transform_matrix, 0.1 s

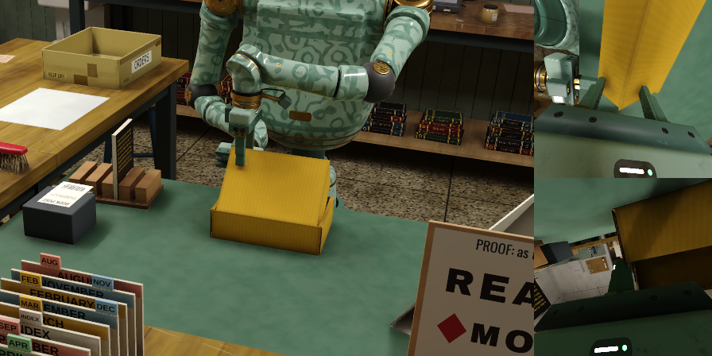R 427 -106 80, 98 1 -18, -1 100 1, 0. L 464 -58 165, -3 0 -100, 100 2 -3, 60. Base. Camera 2015 379 839, -88 -22 -41, -26 96 5
right matrix: -0.180 -0.006 0.984 0.427 0.005 1.000 0.007 -0.106 -0.984 0.006 -0.180 0.080; gripper: 0.000
left matrix: -0.017 0.999 -0.030 0.464 1.000 0.017 0.000 -0.058 0.001 -0.030 -1.000 0.165; gripper: 0.060
base: 0.000 0.000 0.000

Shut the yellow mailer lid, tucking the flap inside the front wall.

right matrix: -0.198 -0.007 0.980 0.428 0.002 1.000 0.008 -0.106 -0.980 0.004 -0.198 0.073
left matrix: -0.016 0.999 -0.034 0.464 1.000 0.016 0.000 -0.058 0.000 -0.034 -0.999 0.164
